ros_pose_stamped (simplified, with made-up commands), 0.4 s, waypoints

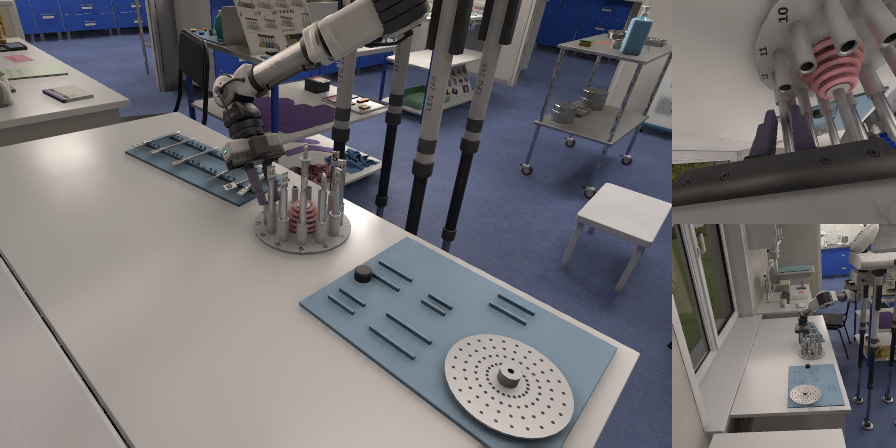R 640 129 86, 13 64 -76, -98 19 0, 19. Base. Camera 1138 751 529, -64 -56 -53, -69 72 7
pose: {position: {x: 0.6402, y: 0.1295, z: 0.0863}, orientation: {x: -0.596, y: 0.724, z: 0.219, w: 0.270}}
gripper: {position: 0.0189}
base: {forward: 0.0000, left: 0.0000, turn_left: 0.000}

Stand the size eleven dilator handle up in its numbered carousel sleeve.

pose: {position: {x: 0.6325, y: 0.1013, z: 0.1013}, orientation: {x: -0.562, y: 0.787, z: 0.149, w: 0.205}}
base: {forward: -0.0003, left: 0.0003, turn_left: 0.000}
